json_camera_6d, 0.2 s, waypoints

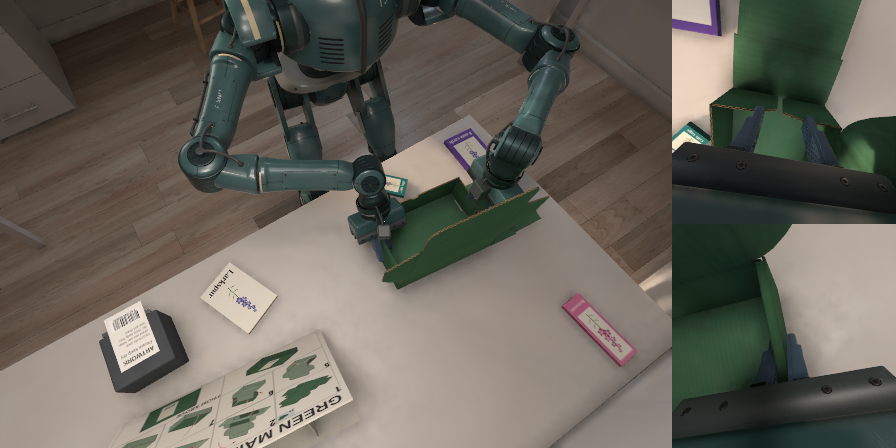R 106 66 851, 22 76 61, -91 39 -16, 9. L 318 -40 843, 3 43 90, 41 82 -41, 49. Base. Camera 836, -2 -42 -91
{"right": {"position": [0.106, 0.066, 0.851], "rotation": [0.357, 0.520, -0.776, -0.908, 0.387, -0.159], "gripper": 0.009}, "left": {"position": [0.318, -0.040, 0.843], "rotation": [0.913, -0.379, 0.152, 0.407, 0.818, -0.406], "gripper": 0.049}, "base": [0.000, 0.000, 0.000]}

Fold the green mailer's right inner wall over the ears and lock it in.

{"right": {"position": [0.107, 0.077, 0.870], "rotation": [0.361, 0.524, -0.771, -0.908, 0.385, -0.163], "gripper": 0.008}, "left": {"position": [0.319, -0.034, 0.854], "rotation": [0.913, -0.380, 0.149, 0.408, 0.825, -0.392], "gripper": 0.050}, "base": [0.000, 0.000, 0.000]}
